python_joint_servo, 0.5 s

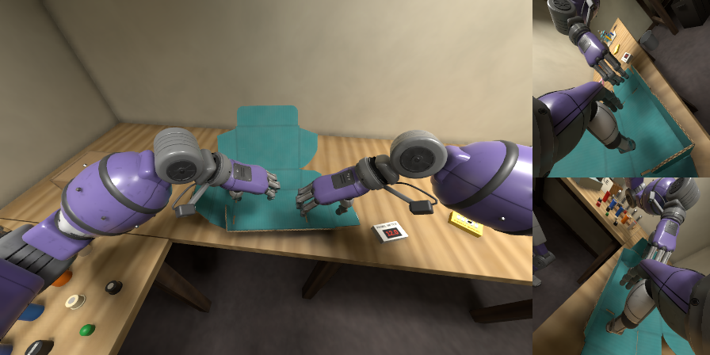R joints 80 64 -62 122 93 -60 -42, 408 -137 100, 15 1 -99, 0 100 1, 75, tips 15 2 124, 21 91 126, 4 91 125, -12 92 121. L joints 70 40 -49 125 62 -71 -26, 446 31 112, 35 -1 -94, -7 100 -3, 67, tips 15 -8 125, 21 -88 126, 4 -91 125, -13 -93 122. Torso joints 441. Base. Head 0 46. Camera 163 -1 475, 69 0 -72, 0 -100 0
right.servo_j([1.402, 1.112, -1.074, 2.138, 1.623, -1.050, -0.734])
right.gripper.move(0.075)
right.move_thumb(0.015, 0.002, 0.124)
right.move_index(0.021, 0.091, 0.126)
right.move_middle(0.004, 0.091, 0.125)
right.move_ring(-0.012, 0.092, 0.121)
left.servo_j([1.218, 0.690, -0.852, 2.173, 1.074, -1.242, -0.450])
left.gripper.move(0.067)
left.move_thumb(0.015, -0.008, 0.125)
left.move_index(0.021, -0.088, 0.126)
left.move_middle(0.004, -0.091, 0.125)
left.move_ring(-0.013, -0.093, 0.122)
torso.move(0.441)
base.move(0.000, 0.000, 0.000)
head.move(-0.001, 0.804)

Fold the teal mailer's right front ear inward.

right.servo_j([1.188, 1.552, -1.072, 2.353, 1.703, -0.734, -1.041])
right.move_index(0.021, 0.092, 0.125)
right.move_middle(0.004, 0.092, 0.125)
right.move_ring(-0.012, 0.093, 0.121)
left.servo_j([1.046, 0.694, -0.928, 2.071, 0.935, -1.049, -0.563])
left.gripper.move(0.075)
left.move_thumb(0.015, -0.002, 0.124)
left.move_index(0.021, -0.092, 0.125)
head.move(0.000, 0.804)
